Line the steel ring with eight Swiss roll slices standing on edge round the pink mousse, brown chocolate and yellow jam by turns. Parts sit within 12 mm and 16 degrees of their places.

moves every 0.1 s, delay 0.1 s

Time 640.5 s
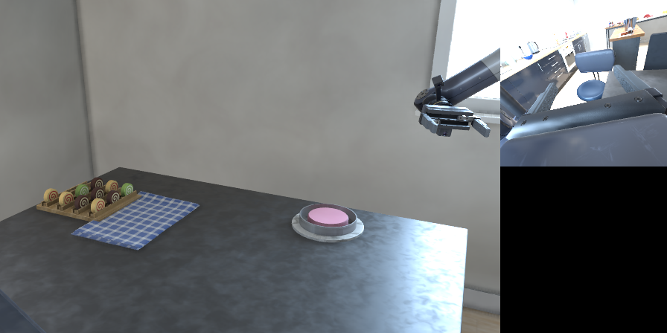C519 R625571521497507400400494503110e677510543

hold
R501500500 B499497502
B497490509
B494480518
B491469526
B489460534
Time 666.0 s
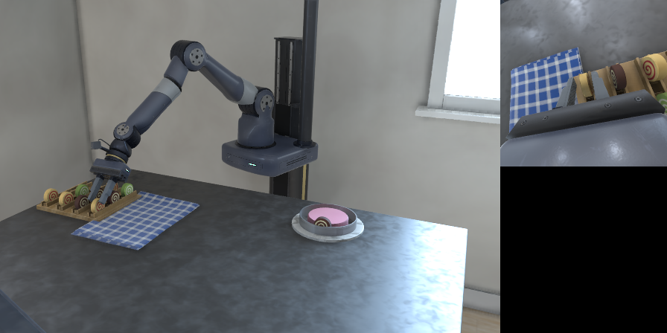C519 R390645583471569434408500540032e452545664

hold
hold
R501499501500500500485
hold
hold
hold
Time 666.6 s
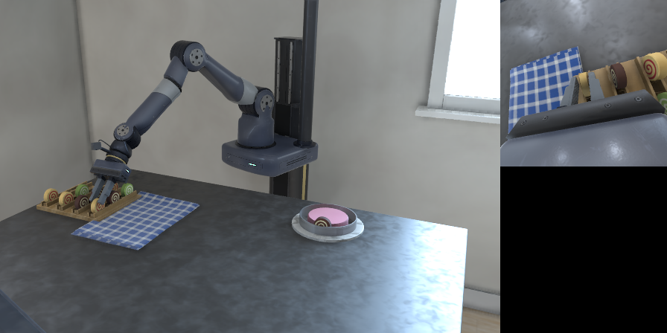C519 R390645583471569434408500540017e451546663

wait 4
R501500500
hold
hold
hold
R501499501500500500497
hold
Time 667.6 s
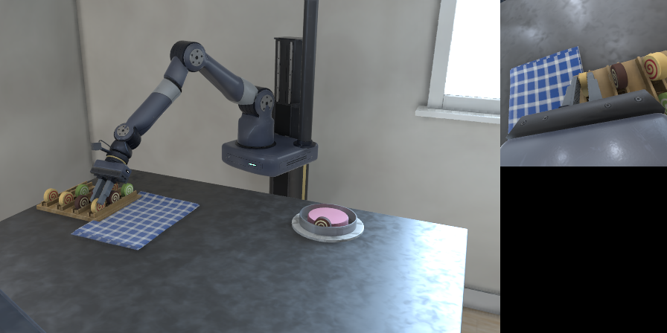C519 R390645583471569434408500540017e451546663

hold
hold
hold
hold
R500493501
R501485501499501500500
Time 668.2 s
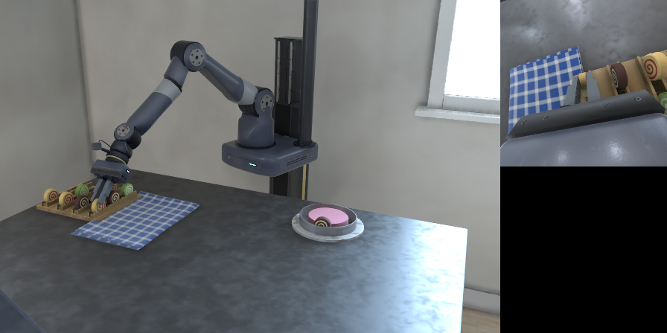C519 R390645583471569434408500540014e452546663

R507479500499502500500
R517478499499503501500
R532481496499505501500
R545487494499507500500
R553492493500507500500
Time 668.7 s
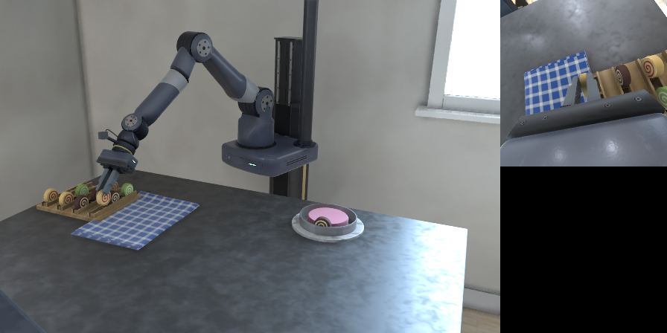C519 R397636582467568434410500544014e459537664

R553495493502506501500
R554496493503505501500
R554496494504505501500
R554496494504505502500
R555497493504505502500
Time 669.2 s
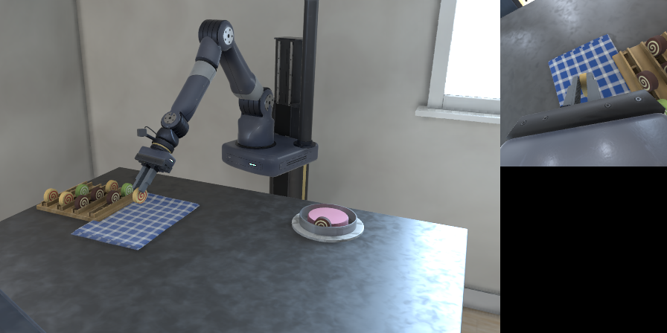C519 R429633577458570442417496555014e481527660

R553498493503504502500
R554498493503504502500
R554498493503504503500
R554497493503503503500
R553497493502503503500
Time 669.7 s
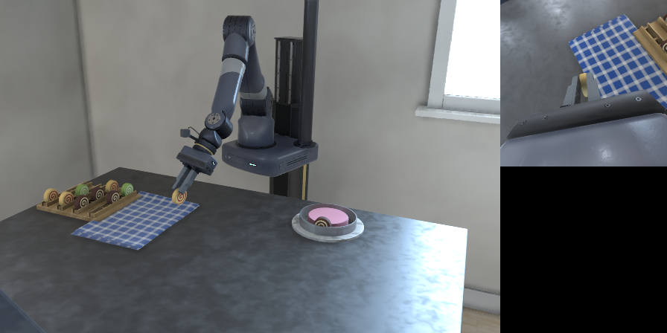C519 R456632574451571449421489561014e496525657

R553498493501504503500
R554499493501504503500
R554498492501504503500
R553498492500505503500
R553498493500505503500
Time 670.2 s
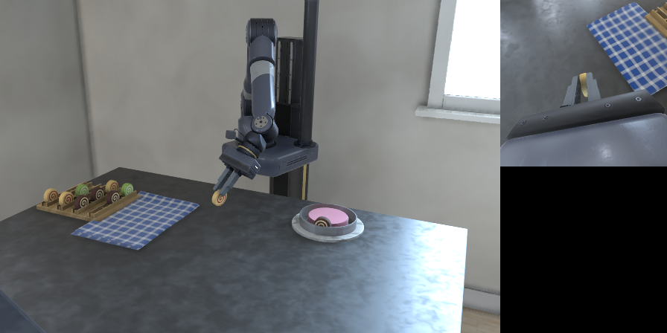C519 R485631570444569455427483566014e513527653

R554498493499505502500
R553498493498506501500
R554499492498507501500
R553499492498507501500
R553499493497508499500
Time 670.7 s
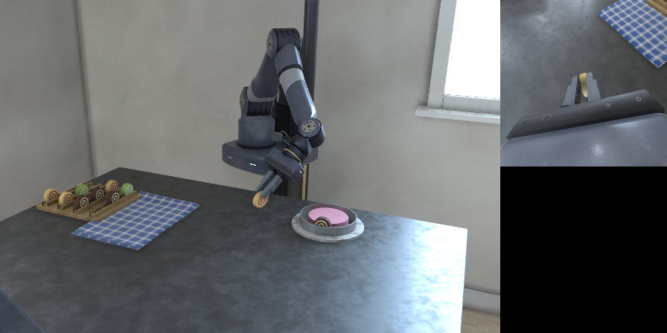C519 R515630566436566461435481574014e531535649

R554499493496508498500
R553499492496509497500
R554500492496509496500
R553501493496510495500
R550501493495510494500
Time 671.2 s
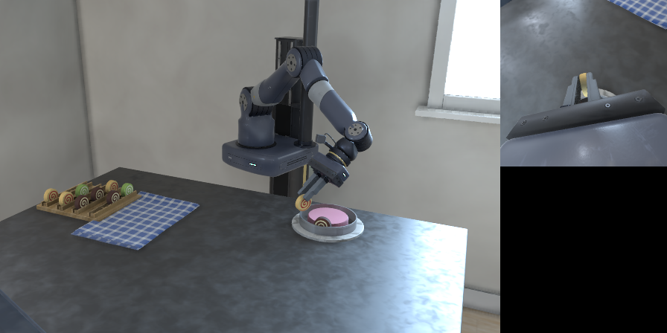C519 R544631562433566467447489584014e547549645

R542502494496508494500
R532502495497506494500
R524504497497505495500
R516505498498503497500
R508503499499501498500
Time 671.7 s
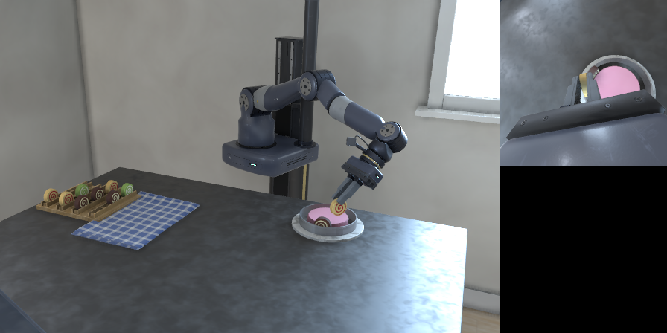C519 R565632559436571473460499592014e557567642

hold
hold
hold
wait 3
R498499501
hold
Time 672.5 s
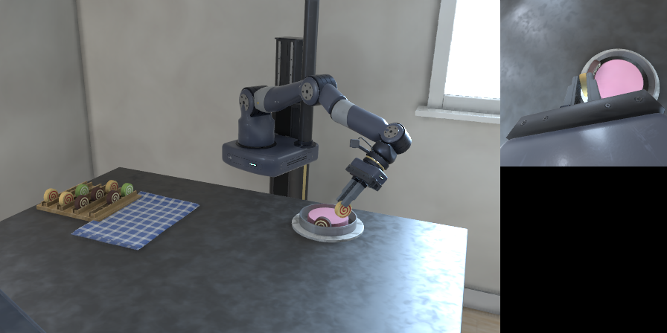C519 R568633558437572473461500592014e558569642

hold
hold
R499506501
R498513502
R497518503
